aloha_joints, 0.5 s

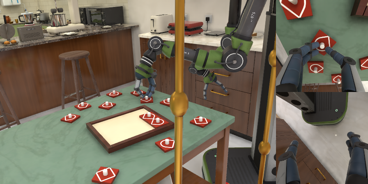R joints 48 -7 68 -32 -111 -56, 128 -356 610, -29 33 -90, 96 9 -28, 126, tips 0 -75 146, 12 74 147, -12 74 147. L joints -11 9 97 -28 -78 -134, 569 176 841, 0 0 -100, 82 58 0, 16, tips 0 17 145, 12 -16 147, -12 -16 147. Torso joints 628. Base. Camera 480 1286 1293, 10 -93 -36, -99 -8 -7
[-0.195, 0.161, 1.693, -0.497, -1.354, -2.344, 0.12, 0.000, 0.017, 0.145, 0.012, -0.016, 0.147, -0.012, -0.016, 0.147, 0.846, -0.125, 1.182, -0.562, -1.938, -0.979, 1.00, 0.000, -0.075, 0.146, 0.012, 0.074, 0.147, -0.012, 0.074, 0.147, 0.628, 0.000, 0.000, 0.000]

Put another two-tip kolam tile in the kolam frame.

[-0.195, 0.156, 1.682, -0.498, -1.336, -2.335, 0.00, 0.000, 0.014, 0.146, 0.012, -0.011, 0.147, -0.012, -0.006, 0.147, 0.845, -0.125, 1.182, -0.562, -1.939, -0.978, 1.00, 0.000, -0.075, 0.146, 0.012, 0.074, 0.147, -0.012, 0.074, 0.147, 0.627, 0.000, 0.000, 0.000]
